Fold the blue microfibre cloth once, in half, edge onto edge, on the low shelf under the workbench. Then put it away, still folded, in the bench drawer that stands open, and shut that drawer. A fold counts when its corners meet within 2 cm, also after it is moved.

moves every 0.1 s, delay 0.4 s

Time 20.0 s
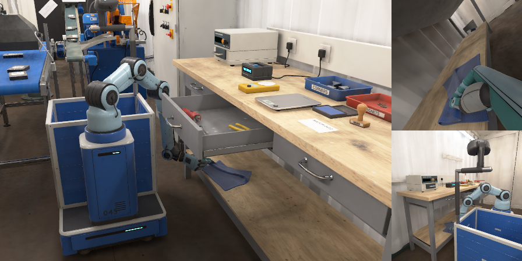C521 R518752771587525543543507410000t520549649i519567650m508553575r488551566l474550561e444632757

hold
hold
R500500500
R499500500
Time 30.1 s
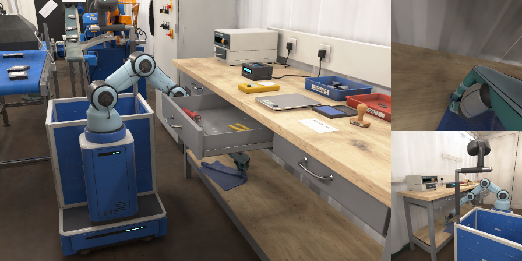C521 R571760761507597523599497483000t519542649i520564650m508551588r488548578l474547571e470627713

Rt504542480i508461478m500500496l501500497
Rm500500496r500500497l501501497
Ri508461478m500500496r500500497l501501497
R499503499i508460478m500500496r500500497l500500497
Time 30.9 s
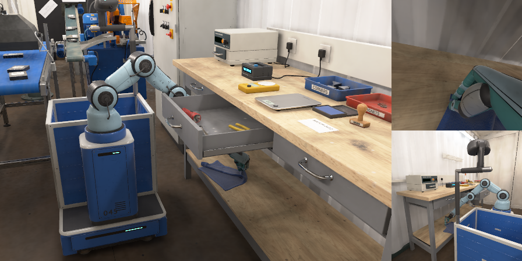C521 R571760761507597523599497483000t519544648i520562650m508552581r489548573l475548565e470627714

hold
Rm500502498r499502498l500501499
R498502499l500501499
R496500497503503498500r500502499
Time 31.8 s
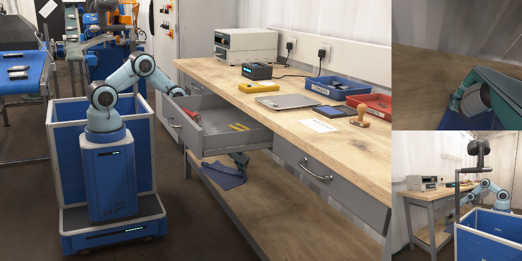C521 R570760760508596525598497481000t519544649i520562650m508554574r488551567l474549560e469627713

R490489490514514488500e482500495
R490490490514514488500e484501496
R490490488514514488500e485501497
R488490487514515489500e486501498
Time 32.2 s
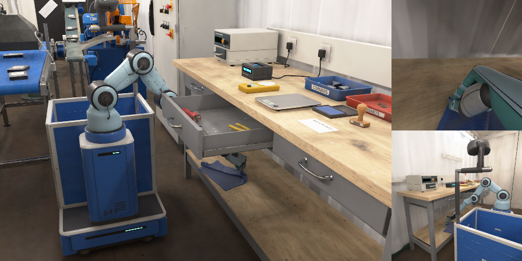C521 R568756757523590536593490465000t519544648i520562650m508554574r488551566l474549560e459632708

R487490485514515489500e488499499
R486491484514514489500e491498501
R485493481514514489500e495497503
R483493480514515489500e498497505
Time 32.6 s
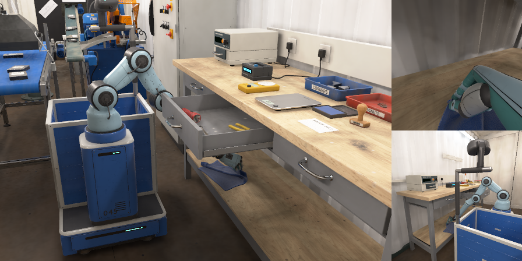C521 R566752754542579545584485448000t519544648i520562650m508554574r488551566l474549560e453632706

R483493479514515489500e498497506
R482493478513515489500e499499507
R482495477513515489500t505541480e499501507
R481496476514515489500e500502508
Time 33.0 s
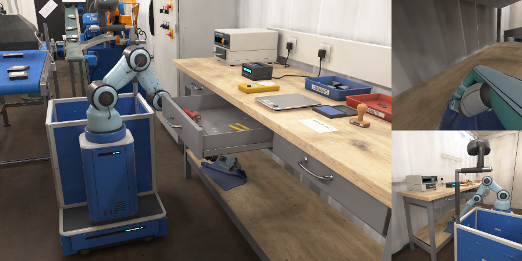C521 R562749748559564549572486432000t518544648i520562650m508554574r488551566l474549560e450631706

R479499474514514489500e503504509
R477502471514514489500e506505510
R475506468512514489500e509508510
R475510466512513490500e510511510
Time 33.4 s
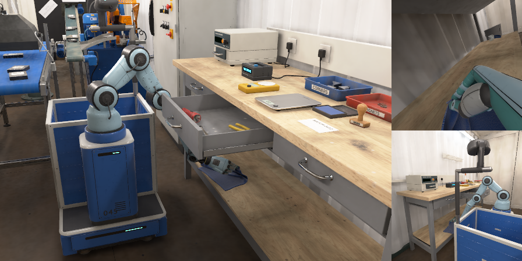C521 R556745740575548546557491418000t518544648i520562650m508554574r488551566l474549560e449630708

R474516465510511492500e512514508
R475518467509509493500e514516507
R477520469506508494500e512517505
R480519473505506496500e507518501
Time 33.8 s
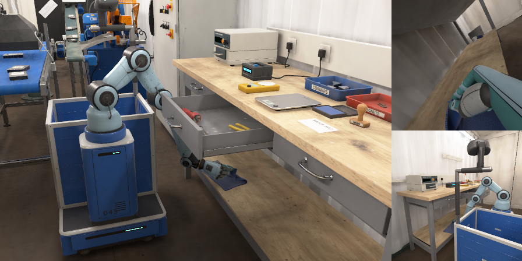C521 R549745729587531539542499409000t518544648i520562650m508554574r488551566l474549560e451631711

R485517478503504497500
R489515484502503498500
R493509491
R497504496
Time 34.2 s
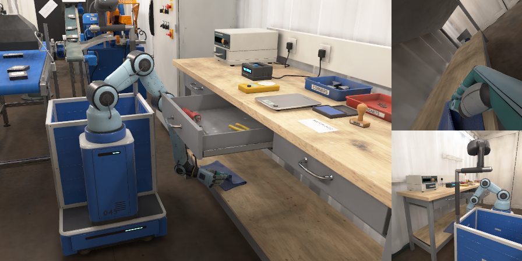C521 R541751717592520532532505405000t518544648i520562650m508554574r488551566l474549560e455636713

R499501499
Rt504535485i506466483
Rt503527490i505473488m500500498r500501498l500501499
Rt502521493i503480492m500500499
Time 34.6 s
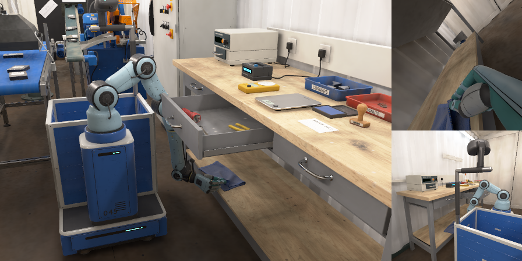C521 R537756712594517530529507405000t518544648i520562650m508554574r488551566l474549560e455642712

Rr500500499
Ri502479491m500500501r500500501
Rl501499501
hold
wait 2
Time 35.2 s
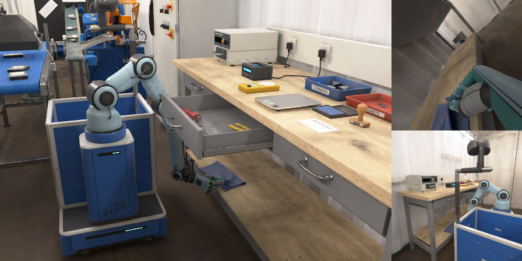C521 R537756712594517530529507404000t520544649i525562650m508554573r488552565l473550559e455642712

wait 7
Rt499511496i498487495m500499503r500499502l501499502
Rt497488500i495511501m500499507r500497506l501499504
Rt498468500i495530501m500498511r500499507l501498508
Rt500465500i496536500m499501508r500498509l500498505
Rt500477499i498528498m499500507r500499508l500499502
Ri499513498r500498506l500500502
Rm500499502r499500505
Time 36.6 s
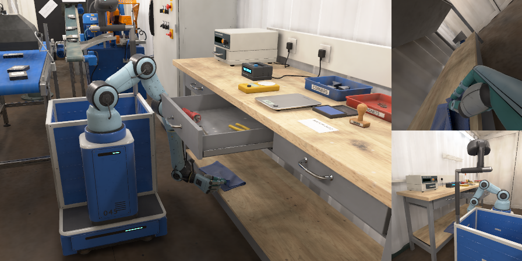C521 R537756712594517530529507404000t518543648i522563650m508553577r488550569l474549562e455642712

Rl500500502
Rl500500502
Rr500501501
hold
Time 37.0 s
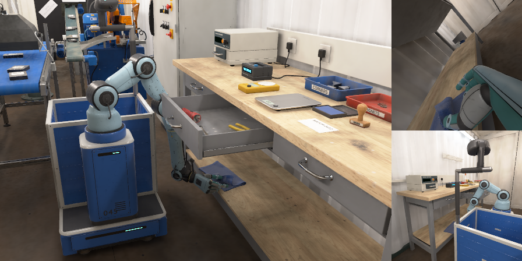C521 R537756712594518529529507404049t518510648i518601650m507552588r489547578l474547568e455641713

R500500500r500501500
R494497497500499500500r500501499
R486493493500499501500e500489499
R482485494498498506500r501500498e504471503
R484477499496497511500e506453505
R490472505494496516500r500500499
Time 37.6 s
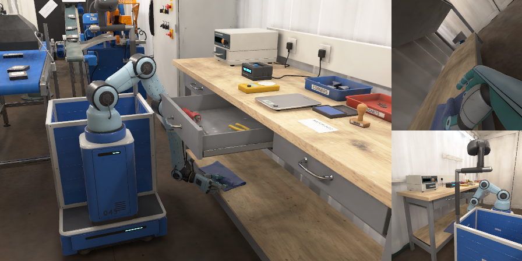C521 R537756712594518529528507404051t518509648i518602649m507552588r488547581l474547571e455641713

R495472509493495518500
R499474510493495520500
R502478510493495520500
R505482509493495520500
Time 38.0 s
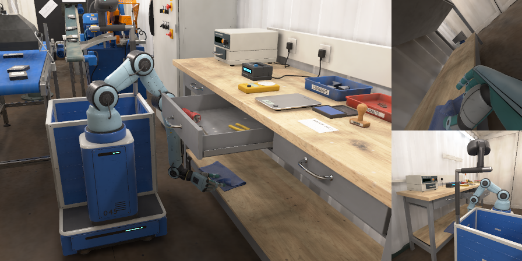C521 R532752710592524531530507405051t518509648i518602649m507552588r489548579l474547571e456633713

R508486508493495520500
R510490507493494520500
R511493506493494520500
R513496505493494520500
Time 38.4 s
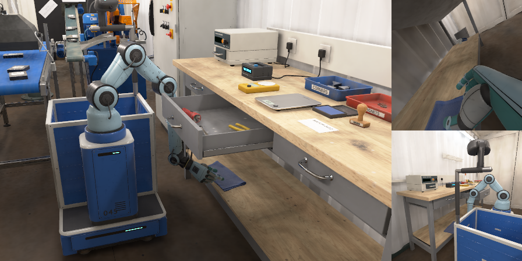C521 R530744713582546533534506406051t518509648i518602649m507552588r488548579l474547571e457612714

R515498504493495520500
R516499504493495520500
R516501504492495520500
R516502504493495520500
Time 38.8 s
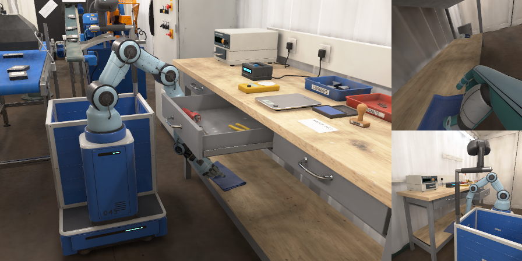C521 R533741716567567533539506408051t518509648i518602649m507552588r488548579l474547571e460598713

R515503504493495519500
R513501503495496516500
R509501502496496512500
R505500501
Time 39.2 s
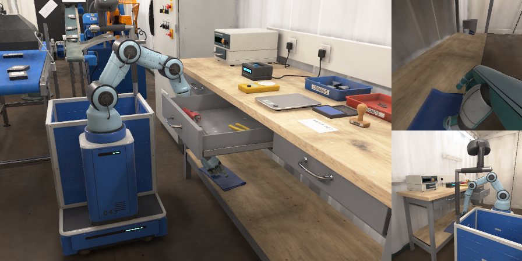C521 R536741717550581530542507410051t518509648i518602649m507552588r488548579l474547571e467590712

hold
hold
hold
hold
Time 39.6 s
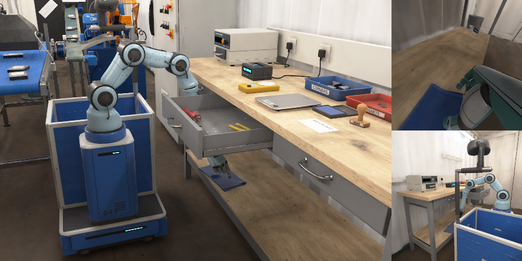C521 R541743718529593525546510412051t518509648i518602649m507552588r488548579l474547571e474586713

R506508500500500499500
R512517499501501498500
R519528497502501496500
R522532497502501495500
R518532497502500496500
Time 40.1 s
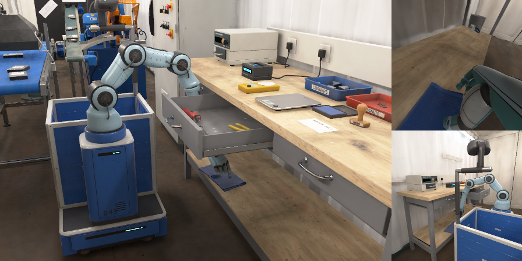C521 R541743718526593524547510412051t518509648i518602649m507552588r488548579l474547571e475585713

R512528498501500497500
R506522499
R502517500
R501510500
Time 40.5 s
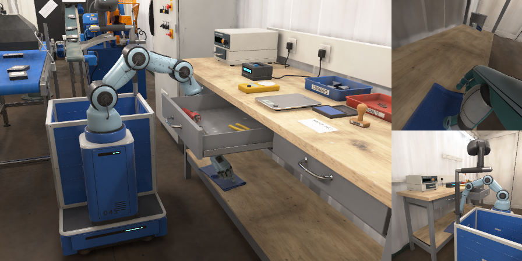C521 R548752718530592526546510412051t518509648i518602649m507552588r488548579l474547571e478594713

R500505500
hold
hold
Rt500504500i500496500
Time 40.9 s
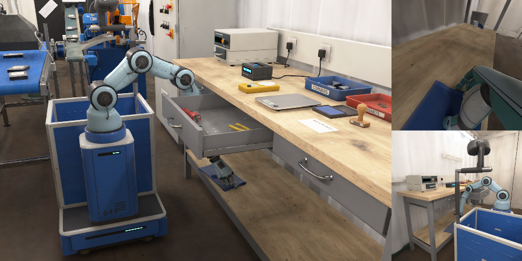C521 R550759717532591526546509412050t518509648i518601649m507552588r488548579l474547571e480604712

R499502500t500506500i500495500
hold
R499501501t500505500i500494500
R499502501t500505500
Ri500495500
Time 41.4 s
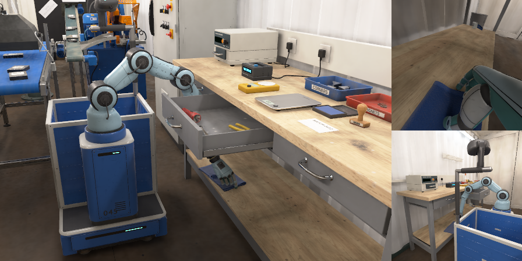C521 R550760717532591525546508412049t518509648i518601649m507552588r488548579l474547571e480605713

Rt500504500i500495500
Rt500504500
Rt500504500i500495500
Rt500504500i500495500
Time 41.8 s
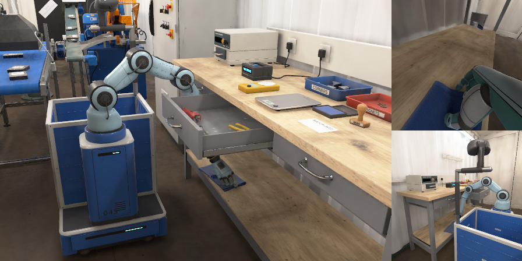C521 R550760717532591526546509412041t518516648i518597649m507552588r488548579l474547571e480604712

hold
R499501500t500504500i499495500
hold
R499502500t500504500i500495500
Rt500504500i500495500
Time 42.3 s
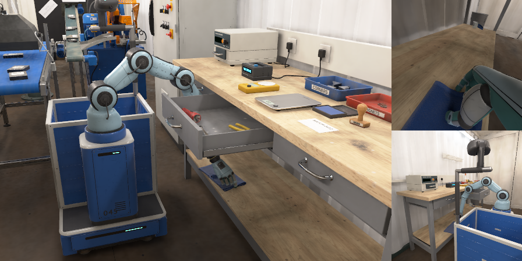C521 R550760717532591526546509412033t518521648i518593649m507552588r488548579l474547571e480604712

Rt500504500i500495500
Rt500504500i500495500
Rt500504500i500495500
R499501501t500505500i500495500
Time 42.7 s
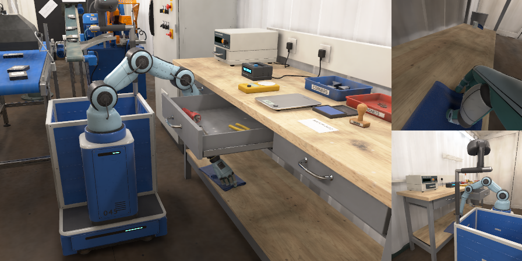C521 R550760717532591526546509412028t518525648i518590649m507552588r488548579l474547571e480604712

Rt500505500i500494500
Rt500505500i500494500
R499502500t500505500i500494500
Rt499505500i499494500
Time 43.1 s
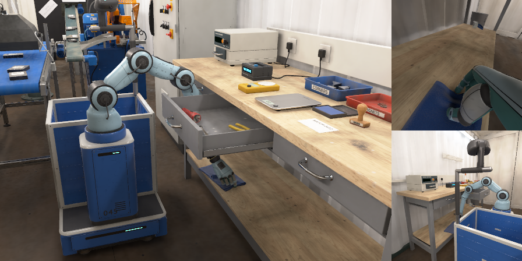C521 R550760717532591526546509412023t518529648i518587650m507552588r488548579l474547571e480604712

Rt499506499i499493499
Rt500506499i500492499
Rt500506500i501493500
hold
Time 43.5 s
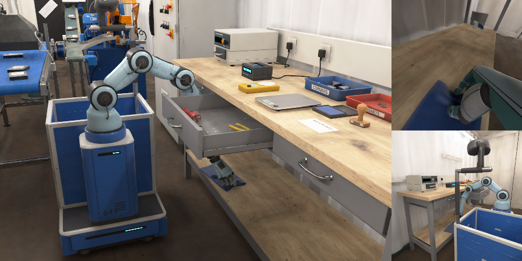C521 R550760717532591526546509412015t518534649i519582650m507552588r488548579l474547571e480604712

Rt499505500i500494500
Rt499507499i500493499
Rt499508499i500493499
R499502500t499503499i501494500
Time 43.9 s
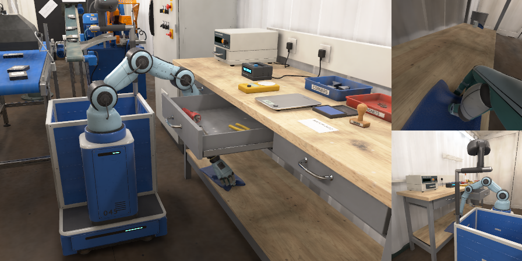C521 R550760717532591527546509412007t518539649i519574650m507552588r488548579l474547571e480605712

Ri501494500
Ri501493499
Ri501492498
Rt501517495i503483494m500500499r500500498l501500499
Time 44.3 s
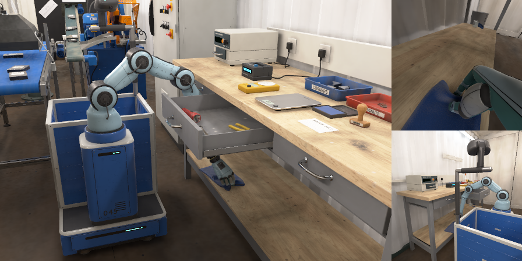C521 R550760718532591527547510412001t518542649i519569650m507552588r488548579l474547571e480604712

Rt503531488i506471486m500500496r500500496l501500497
Rt504542480i508461478
R499501499m500500496r500500496l501501497
Rm501500496r500500497l501501497
R499502499r500500497
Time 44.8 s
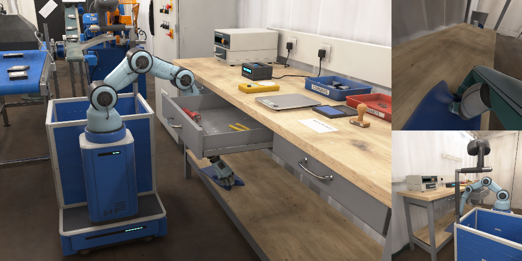C521 R550760717532591527546510412000t519541649i520564650m507552588r488548578l474547571e480605712

Ri508461478m500500496r500501497l500500497
Rt504541480m500500496r500501497
Rr500501497l500500497
Rm500501497r500501497
